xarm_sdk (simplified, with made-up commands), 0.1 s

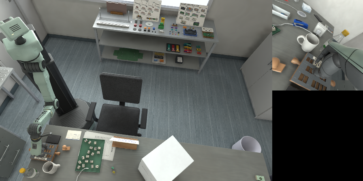R 528 -267 88, -7 7 -100, 72 -69 -10, 14, tips 20 33 149, 21 80 150, 7 53 90, -13 49 80. Base. Camera 1165 103 1500, -43 35 -84, 57 82 5
arm.set_servo_cartesian([528.3, -267.0, 88.0, -174.4, 0.0, 46.2])
arm.set_gripper_position(107)
arm.move_thumb(19.5, 32.8, 149.0)
arm.move_index(20.7, 80.0, 150.4)
arm.move_middle(7.5, 52.9, 89.8)
arm.move_ring(-13.2, 48.8, 79.6)
base.move(0.0, 0.0, 0.0)

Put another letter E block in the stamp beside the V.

arm.set_servo_cartesian([548.5, -229.3, 105.0, -175.1, 0.0, 48.1])
arm.set_gripper_position(104)
arm.move_thumb(19.5, 32.4, 149.0)
arm.move_index(20.6, 79.6, 150.4)
arm.move_middle(7.4, 52.9, 89.9)
arm.move_ring(-13.2, 48.7, 79.2)
base.move(0.1, 0.0, 0.0)
